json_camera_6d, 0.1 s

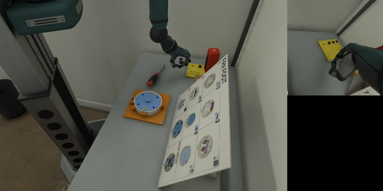R 186 -142 911, 7 70 71, 99 -15 6, 4, tips 18 33 106, 18 59 108, 7 45 63. Base. Camera 632, -5 -70 -71
{"arm": {"position": [0.186, -0.142, 0.911], "rotation": [-0.149, -0.701, 0.698, 0.987, -0.153, 0.058], "gripper": 0.004, "thumb": [0.018, 0.033, 0.106], "index": [0.018, 0.059, 0.108], "middle": [0.007, 0.045, 0.063]}, "base": [0.000, 0.000, 0.000]}

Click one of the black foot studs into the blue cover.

{"arm": {"position": [0.141, -0.114, 0.874], "rotation": [-0.063, -0.707, 0.704, 0.996, -0.086, 0.002], "gripper": 0.000, "thumb": [0.019, 0.045, 0.100], "index": [0.021, 0.047, 0.101], "middle": [0.007, 0.045, 0.063]}, "base": [0.000, 0.000, 0.000]}
